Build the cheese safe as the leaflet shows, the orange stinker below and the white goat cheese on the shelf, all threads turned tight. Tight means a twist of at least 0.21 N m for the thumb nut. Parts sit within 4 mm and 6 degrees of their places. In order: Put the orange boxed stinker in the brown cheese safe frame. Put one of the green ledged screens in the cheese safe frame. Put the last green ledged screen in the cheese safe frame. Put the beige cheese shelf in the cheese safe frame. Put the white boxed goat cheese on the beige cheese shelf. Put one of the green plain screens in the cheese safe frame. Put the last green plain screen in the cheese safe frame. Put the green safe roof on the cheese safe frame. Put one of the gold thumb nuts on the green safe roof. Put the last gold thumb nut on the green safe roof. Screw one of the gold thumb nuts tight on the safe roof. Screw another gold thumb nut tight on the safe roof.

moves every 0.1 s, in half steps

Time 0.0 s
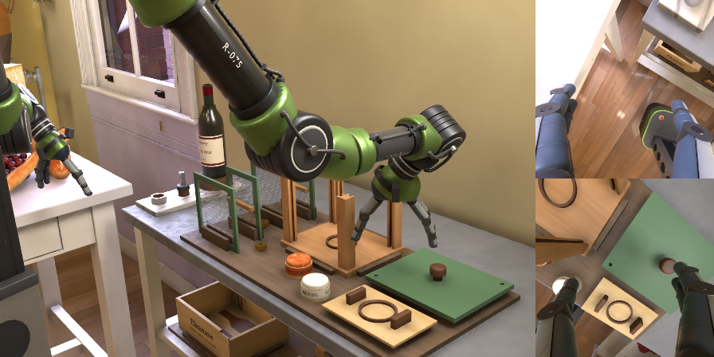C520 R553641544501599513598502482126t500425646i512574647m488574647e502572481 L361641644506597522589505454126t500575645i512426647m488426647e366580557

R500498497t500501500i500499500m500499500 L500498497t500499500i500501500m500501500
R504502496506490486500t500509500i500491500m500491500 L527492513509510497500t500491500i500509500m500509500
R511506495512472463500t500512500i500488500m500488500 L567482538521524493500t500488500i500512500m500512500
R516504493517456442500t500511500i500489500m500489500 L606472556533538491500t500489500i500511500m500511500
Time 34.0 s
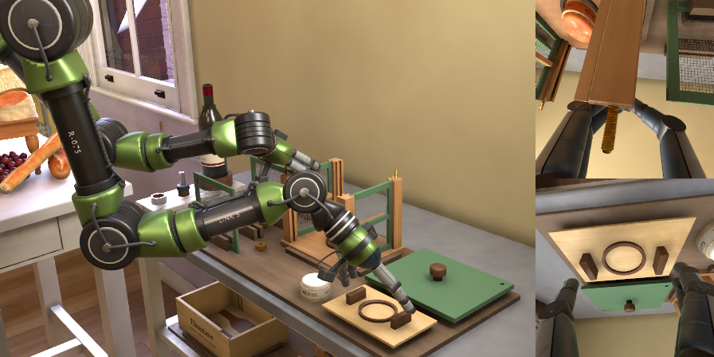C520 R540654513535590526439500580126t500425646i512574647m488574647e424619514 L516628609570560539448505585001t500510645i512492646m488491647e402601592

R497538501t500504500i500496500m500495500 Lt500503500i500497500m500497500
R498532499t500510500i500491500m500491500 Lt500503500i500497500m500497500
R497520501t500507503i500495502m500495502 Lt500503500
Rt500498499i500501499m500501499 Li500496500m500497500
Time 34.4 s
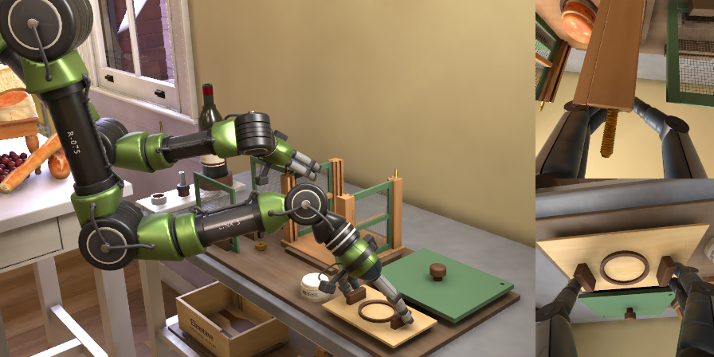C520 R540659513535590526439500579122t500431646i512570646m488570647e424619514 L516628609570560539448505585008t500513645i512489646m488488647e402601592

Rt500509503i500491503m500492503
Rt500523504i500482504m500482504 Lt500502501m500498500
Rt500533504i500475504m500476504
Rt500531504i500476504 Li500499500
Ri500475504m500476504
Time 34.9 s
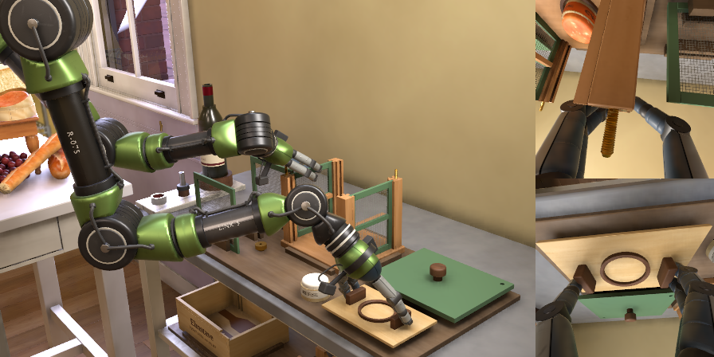C520 R540660513535590526439500580119t500432647i512569647m488568647e424619514 L517628609570560539448505585013t500515645i512486646m488485647e403601592

R497482501 L496478502500502500500t500503500i500497500m500498500
R497450501 L492444505500506500500
R497408501 L482432517500524500500i500498500m500498500
R498372503 L468448537502550501500
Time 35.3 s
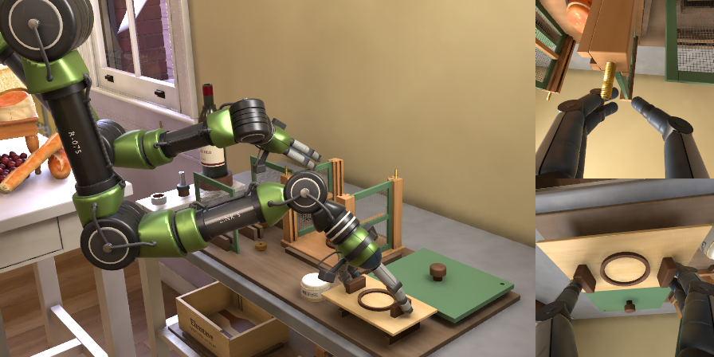C520 R540651513535590526439500580119t500433647i512569647m488568647e424619514 L516621610572561534454505589018t500518645i512483646m488484647e401602593

R495350511 L453476553503572502500
R494342525 L445490563503586502500
R493348545 L444494564504590500500
R491360569 L445496563504590500500
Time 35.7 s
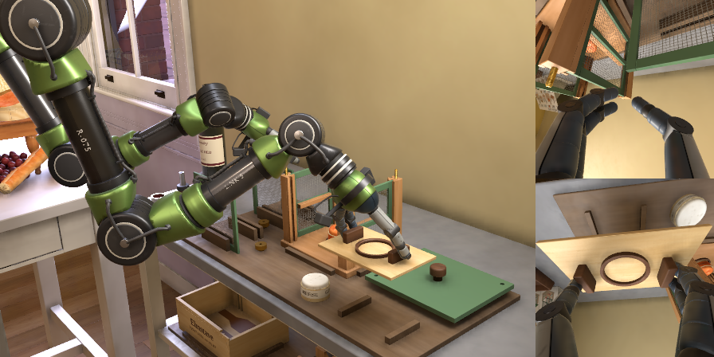C520 R539626518535590526440501580119t500433647i512569647m488568647e431617514 L508619619578562498500503600018t500518645i512483646m488483647e384612603

R488382596 L448496562505590499500
R484406622 L449496560505590499500
R482434641 L450496563505590499500
R482458653 L450496563504590500500
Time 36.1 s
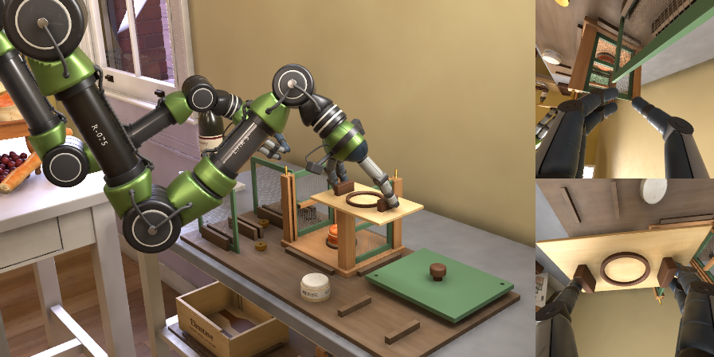C520 R537612537535590526440501580119t500433647i512569647m488568647e440615520 L500620628567564461549501587018t500518645i512483646m488483647e376615611

R481474657 L455498559503584499500
R480484659 L462504547503570499500
R480490659 L472506530501550498500
R480490659
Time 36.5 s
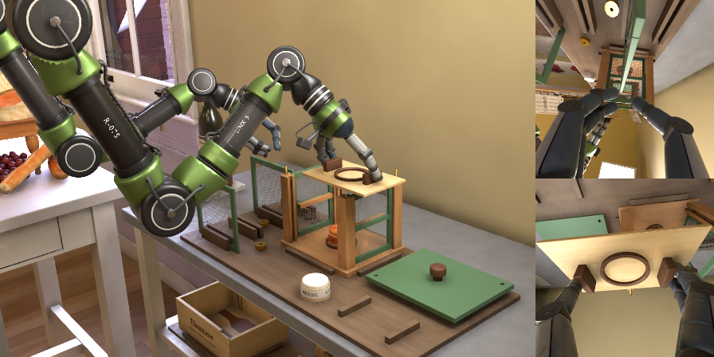C520 R534610564535590526440501580119t500433647i512569647m488568647e443612530 L494621636548564440578500563018t500518645i512483646m488483647e379613620

R479496654 L491500504
R480504645
R485520617
R490538578
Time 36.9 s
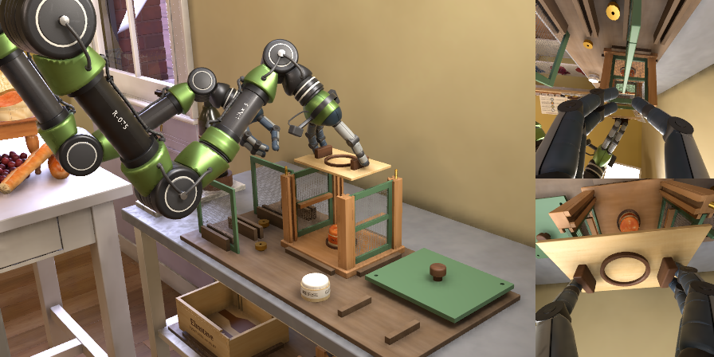C520 R532611587535590526440501580119t500433647i512569647m488568647e445609541 L493621636547564439579500561018t500518645i512483646m488483647e380612621

R494544541
R495534516
R496518502
hold
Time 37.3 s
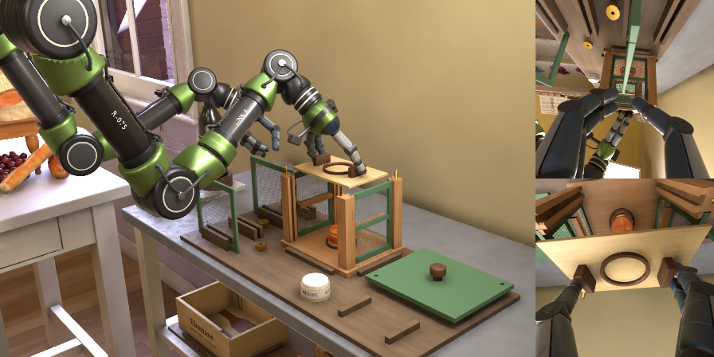C520 R531617590535590526439500580119t500433647i512569647m488568647e443609542 L493621636547564439579500561018t500518645i512483646m488483647e380612621

hold
hold
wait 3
R499498497 L499498497
hold
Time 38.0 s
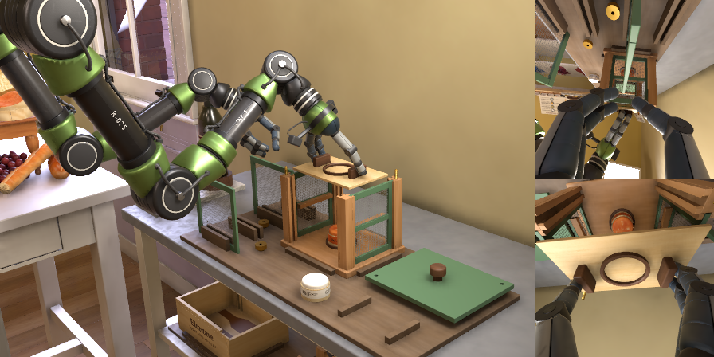C520 R531617590535590526439500580119t500433647i512569647m488568647e443609541 L493621636547564439579500561018t500518645i512483646m488483647e380612621

L499500497
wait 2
R497498498
hold
R497500498
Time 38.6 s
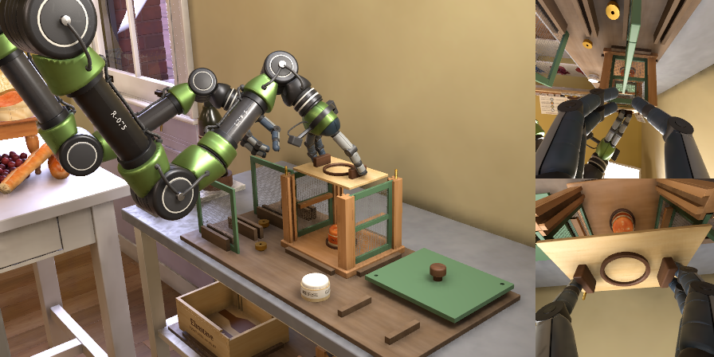C520 R531617590535590526439500580119t500433647i512569647m488568647e443609541 L493621636547564439579500561018t500518645i512483646m488483647e380612621

R498504499
R500508500 L498498499
R498512499
R498510499
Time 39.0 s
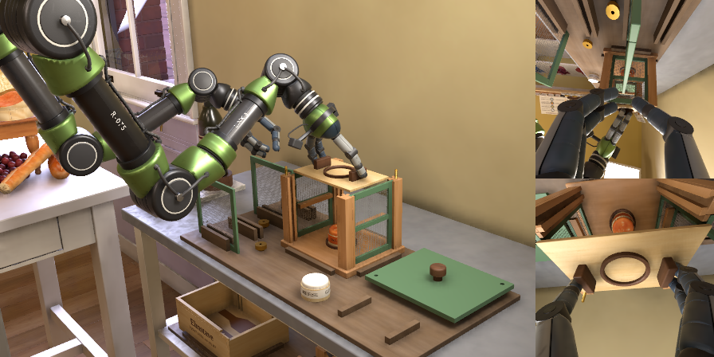C520 R531619590535590526439500579119t500433647i512569647m488568647e443610541 L493621636547564439579500561018t500518645i512483646m488483647e380612621

R498510499
R498510499
R498510499
R498508499
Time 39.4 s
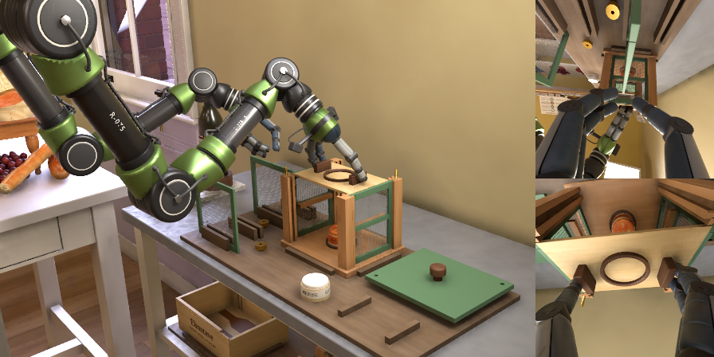C520 R532621590535590526439500580119t500433647i512569647m488568647e442610540 L493621636547564439579500561018t500518645i512483646m488483647e380612621

Rt500528504i500474505m500475504
hold
hold
hold
R496532500
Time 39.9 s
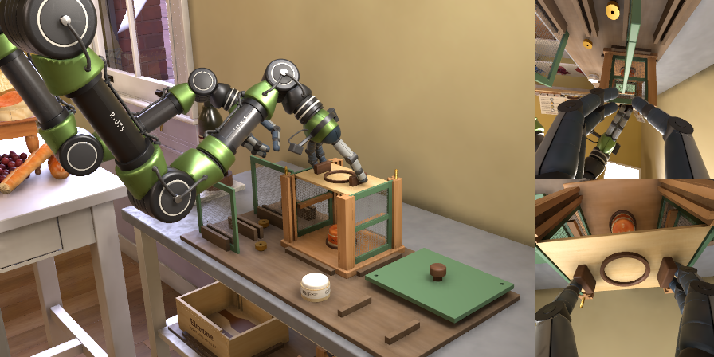C520 R532621590535590526439500580119t500432647i512569647m488568648e442610540 L493621636547564439579500561018t500518645i512483646m488483647e380612621

R496566500
R496590500
R498586499
R498562499
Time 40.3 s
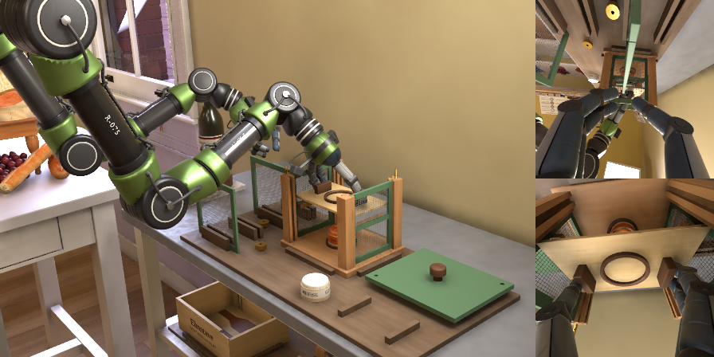C520 R531635590535590526439500579119t500432647i512569647m488568648e439612537 L493621636547564439579500561018t500518645i512483646m488483647e380612621

R498536499t500521504i500480504m500482504
R498514499t500507502i500493502m500494502
R497506498t500499500i500501500m500501500
Rt500498500i500502500m500502500
